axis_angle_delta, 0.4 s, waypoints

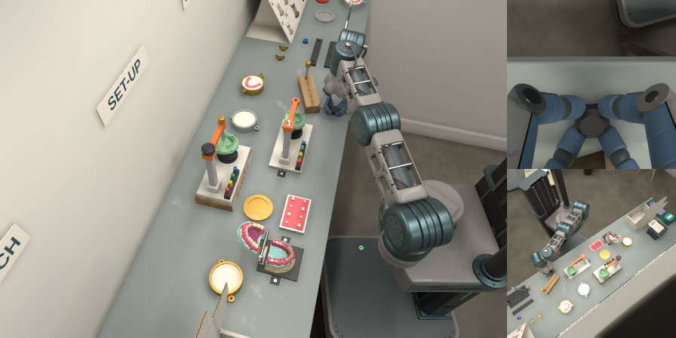R 273 -401 20, 0 0 -100, 87 50 1, 25, tips 0 -21 156, 22 0 156, 0 22 156, -22 0 156. Base. Camera 539 509 947, 1 -58 -82, -100 -1 0

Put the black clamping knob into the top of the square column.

position: 0.0 0.0 4.2; gripper: 1.0; thumb: 0.0 2.6 -1.5; index: -3.8 0.0 -2.6; middle: 0.0 -3.9 -2.8; ring: 3.8 0.0 -2.6
base: 0.0 0.0 0.0
